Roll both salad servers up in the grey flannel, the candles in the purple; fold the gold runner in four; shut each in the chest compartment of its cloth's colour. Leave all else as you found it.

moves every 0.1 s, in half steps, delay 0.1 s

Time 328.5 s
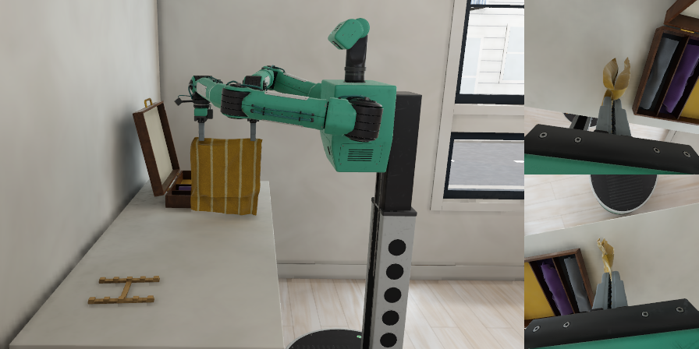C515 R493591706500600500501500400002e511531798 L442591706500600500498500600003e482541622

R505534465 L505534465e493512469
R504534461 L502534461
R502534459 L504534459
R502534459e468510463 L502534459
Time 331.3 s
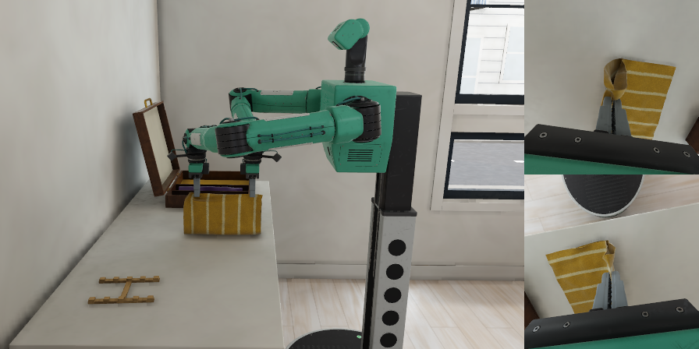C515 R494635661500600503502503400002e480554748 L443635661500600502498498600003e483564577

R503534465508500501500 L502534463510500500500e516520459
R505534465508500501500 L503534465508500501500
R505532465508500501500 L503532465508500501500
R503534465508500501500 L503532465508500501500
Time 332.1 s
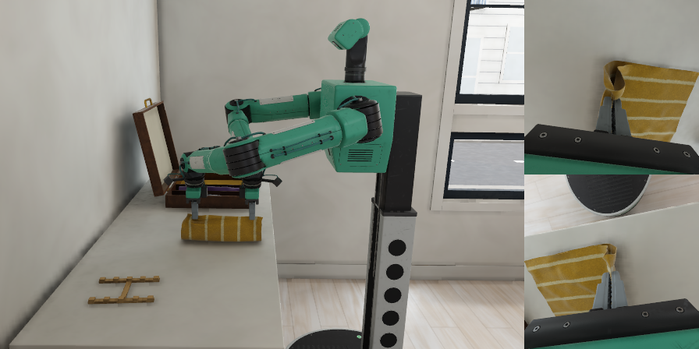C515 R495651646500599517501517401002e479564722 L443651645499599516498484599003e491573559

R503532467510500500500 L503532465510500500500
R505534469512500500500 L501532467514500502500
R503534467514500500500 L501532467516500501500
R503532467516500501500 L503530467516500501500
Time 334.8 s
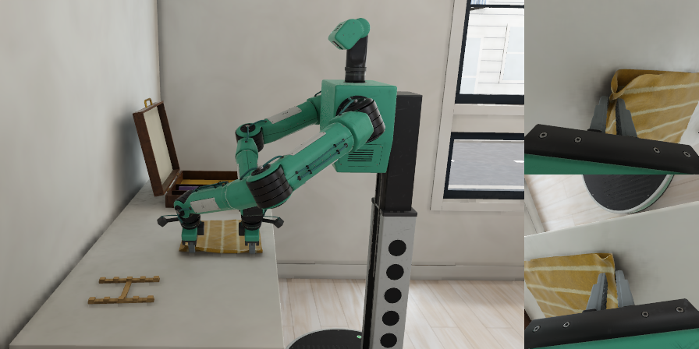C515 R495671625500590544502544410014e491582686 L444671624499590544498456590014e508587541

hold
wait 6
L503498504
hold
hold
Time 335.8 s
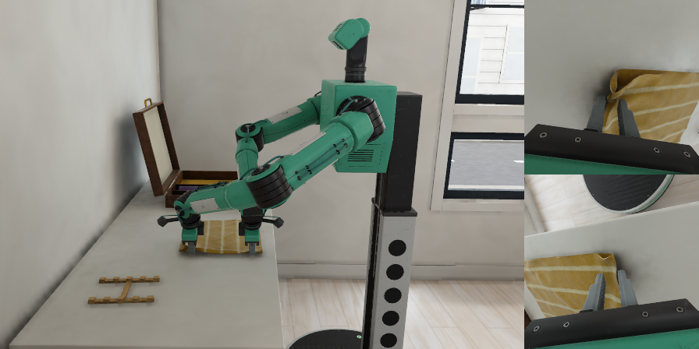C515 R495671625500590544502544410020e491582686 L444671625499590544498456590020e507587541

hold
R498492498498500500500 L501492496498500500500
R495486493496500501503 L500484490496500501504
R494478491492502501500 L502478489492500499500
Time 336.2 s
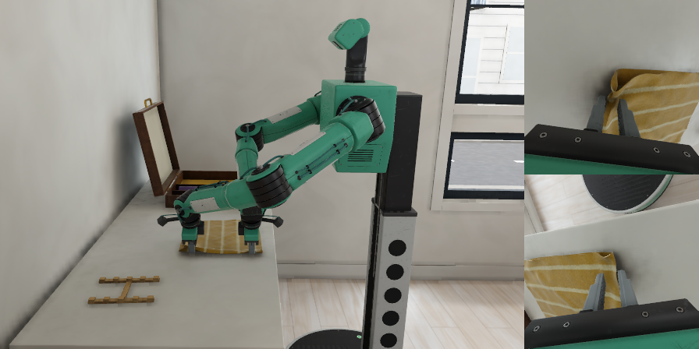C515 R495670625500590543502543410020e491582686 L444670624499590543498457590020e508587541

R497474492488502502505 L503474491488500500507
R500468500482500501500 L504470497482502499500
R501468504476500502503 L503468506475500498503
R501476508474500500500 L502476510474500500500
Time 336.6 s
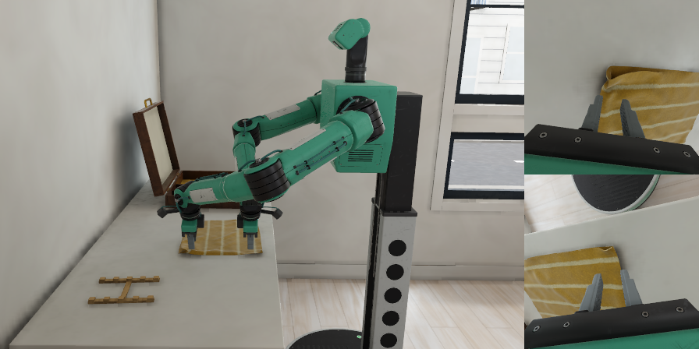C515 R494664623499594533501533406031e488579691 L444664622500595533499467595031e506582540

R502488512474500500500 L504488512474500500500e469476531
R503496516476500500500 L505496517476500500500e466482540
R501500522478500499504 L503498522478500499504
R502500524480500499500 L502500524480500499500
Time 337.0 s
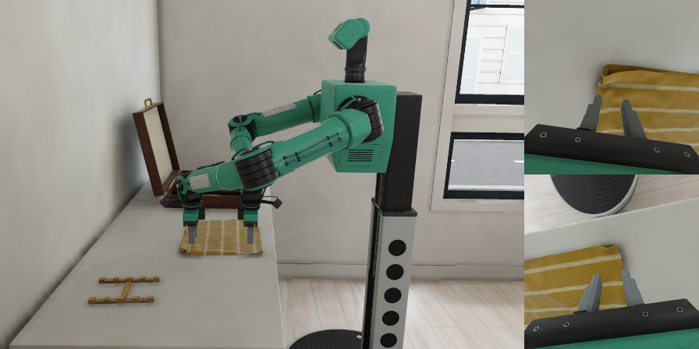C515 R494662626499599514501514401035e484577704 L444662625500599514499486599035e499577547

R504500524482500501500 L500500524482500499500
R503500522486500500500 L503500522486500500500
R503500518490500500500 L503498516490500502500
R502500510 L503498508494500499500
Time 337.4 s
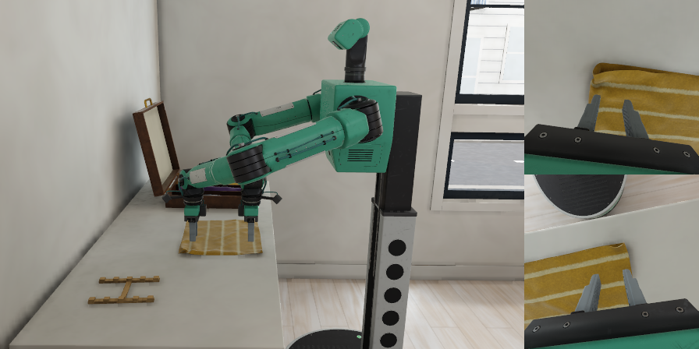C515 R494663631500600502501502400035e482578716 L444663630500600502499498600035e494576555

R503500504498500500500
hold
L502498502
L502500502
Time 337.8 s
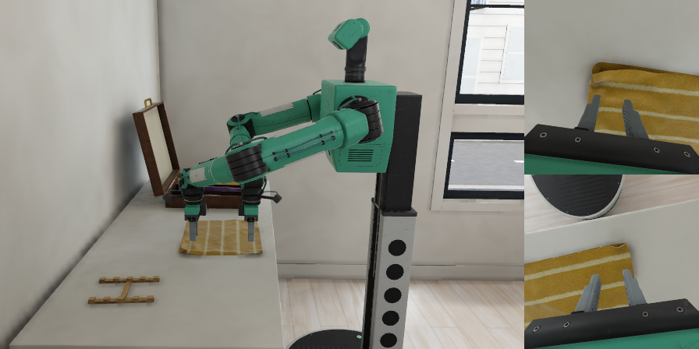C515 R494663631500600500501500400035e482578719 L444663630500600500499500600035e492576557

R500502502 L500504500
R501508504 L496508499
R501516504 L493516497
R501520504 L493520495500500502500
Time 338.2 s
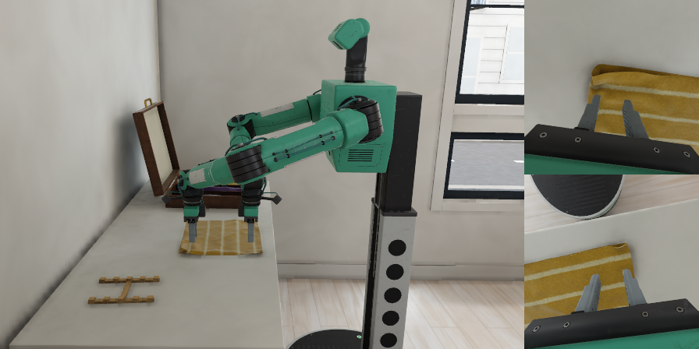C515 R494665631500600500501500400035e482578719 L443664630500600500499500600035e492576558

R501520504 L495522497
R501520504 L498522498
R502522502 L500522500
R502524502 L502522502
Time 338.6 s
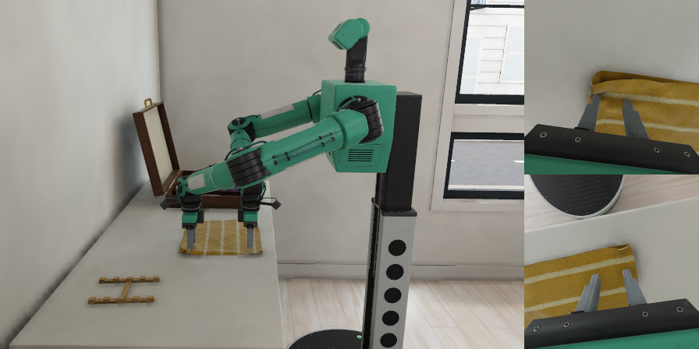C515 R494670632500600500501500400035e483581719 L442670629500600500498500600035e493579559

R502518502 L502516502
R502510502 L502510502
R502504502
hold
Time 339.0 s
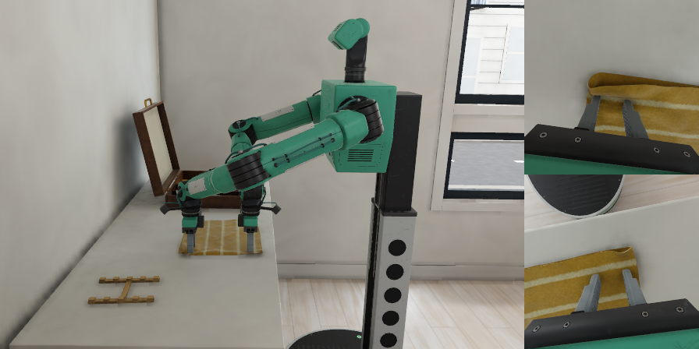C515 R494673632500600500501500400035e483584718 L442674629500600500499500600035e493581560

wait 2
R502500502 L500500502
R502502502 L502502502
R500502502 L502502502
R500502502 L502502502
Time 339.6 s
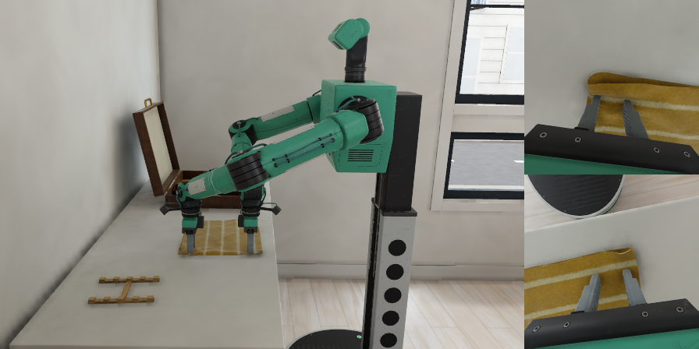C515 R494674632500600500501500400035e484584718 L442674629500600500499500600035e493582560

R502504502 L502504502
R502504502
R502504502 L502504502
hold
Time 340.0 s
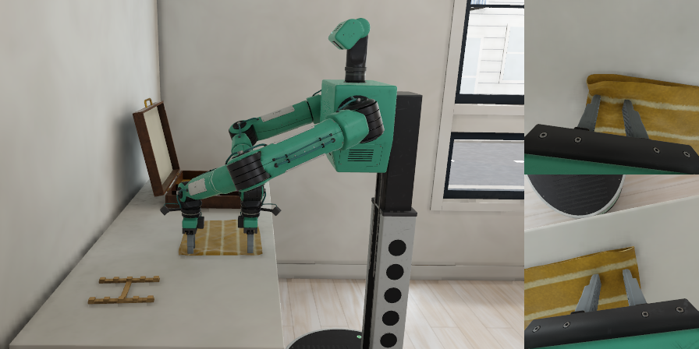C515 R494674632499600500501500400035e484584718 L442674629500600500498500600035e493582560

R502504502500500498494 L502504502500500500494
hold
hold
R502502502
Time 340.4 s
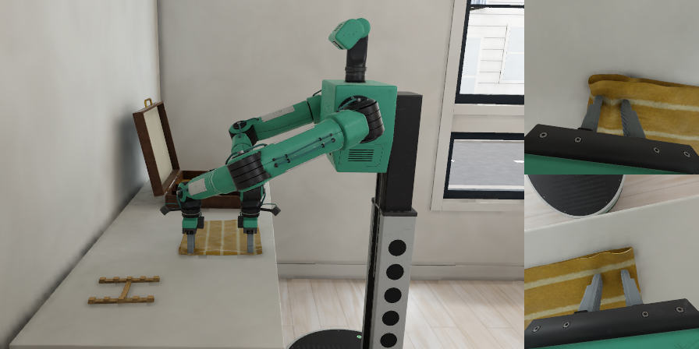C515 R494674632500600500501500400030e484584718 L442674629499600500498500600029e493582560

R502502502500498500495 L502504500500500500495
hold
hold
L502502502
R502504502500500500495 L502502502500500500495
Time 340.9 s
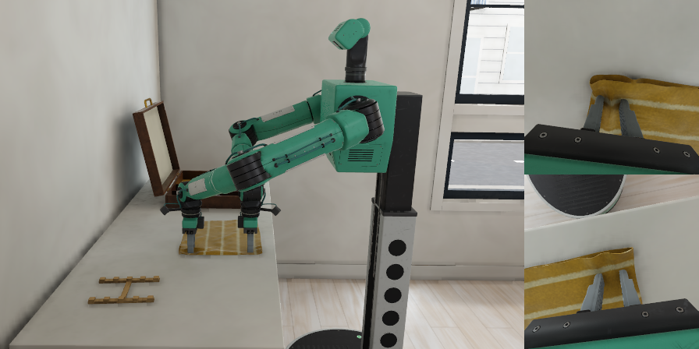C515 R494674632500600500502500400025e484584718 L442674629499600500498500600025e493582560

L502504502
R502502502
hold
R502502502498500500494 L502502502500500500494
hold
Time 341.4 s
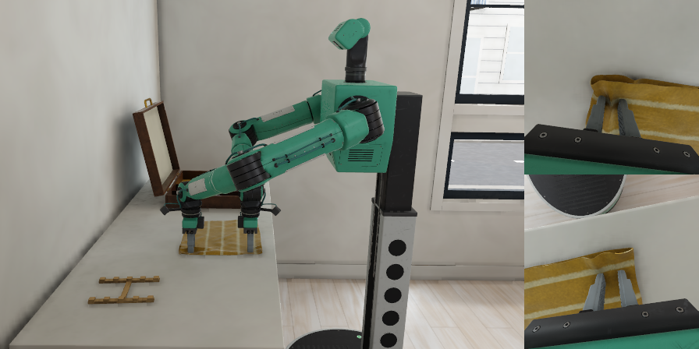C515 R494674632500600500502500400020e484584718 L442674629499600500498500600020e493582560

R502504502 L502504502
hold
R502502502500500500495 L502504500500500500496
hold
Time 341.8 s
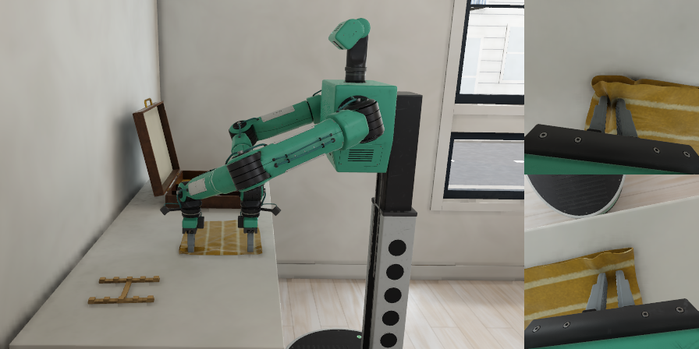C515 R494674632500600500502500400010e484584718 L442674629499600500498500600011e493582560

R502504502
L502502502
R502502502500500500495 L502502502500500500495
R502502502500500500495 L502504502500500500495
hold
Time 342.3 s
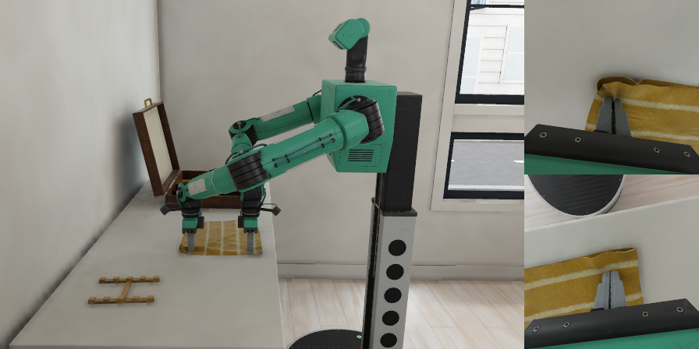C515 R494674632500600500502500400000e484584718 L442674629499600500498500600003e493582560

R502504502
hold
hold
R502502502
hold
hold
hold
R502504500
hold
R502502502
hold
hold
R502504502
hold
R502502502
hold
hold
hold
hold
R502504502 L502502502
hold
L502504502
R502502502
hold
hold
hold
R502504502
hold
R502502502
hold
hold
hold
R502504502
hold
hold
R502502502
hold
hold
hold
R502504502
hold
R502502502
hold
hold
hold
R502504502
hold
hold
R502502502
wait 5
R502496502
R502488502500500500508
R502482502
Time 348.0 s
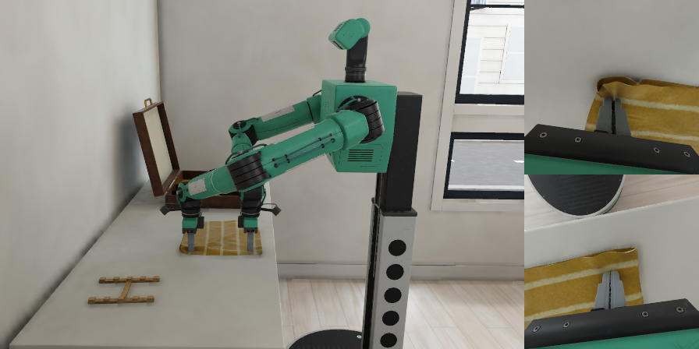C515 R494674632500600500502500400000e484584718 L442674629499600499498500600003e493582560

R500482502500500498532
R500488502
R501496504
hold
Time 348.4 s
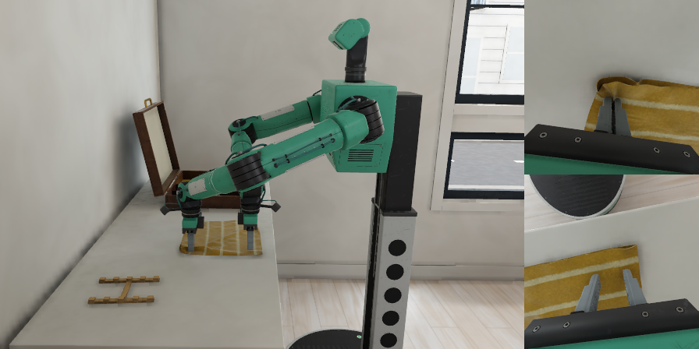C515 R494671632501600500502500400036e483583718 L442674629499600500498500600003e493582560

hold
hold
R502502498498500502500
R501508496
R501510496
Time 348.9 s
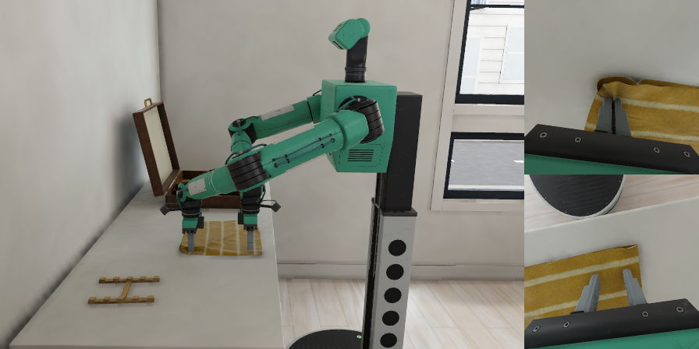C515 R494672632500600500502500400036e483583718 L442674629499600500498500600003e493582560

R501508496
R502504498
hold
hold
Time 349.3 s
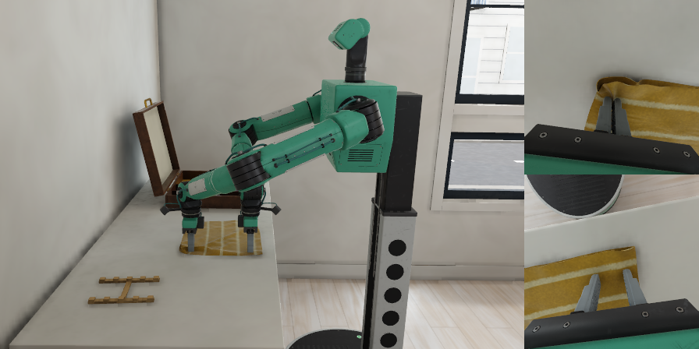C515 R494673630500600500502500400036e484584717 L442674629499600500498500600003e493582560

R502500500
R502502500
R502504502
R500506502
R500506502
